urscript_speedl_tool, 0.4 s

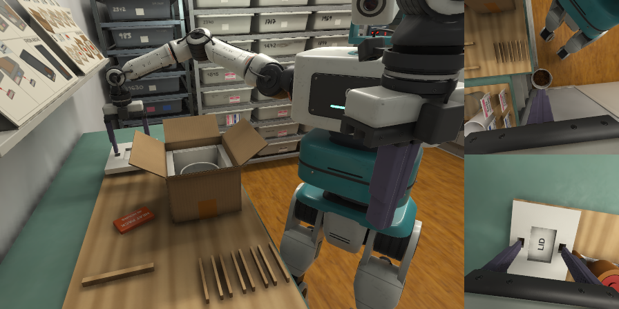R -387 415 910, 1 100 -1, 97 -1 26, 106. L 183 234 274, 0 100 0, 96 0 29, 0. Base. Camera 488, -2 45 89, 100 3 0

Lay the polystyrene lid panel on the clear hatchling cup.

speedl(in_tool([0.002, -0.002, 0.061, 0.02, 0.01, 0.00]), a=5) # right
rq_move(44) # right
speedl(in_tool([0.000, 0.000, 0.000, 0.00, 0.00, 0.00]), a=5) # left
rq_move(255) # left
set_base([0.000, 0.000, 0.000])
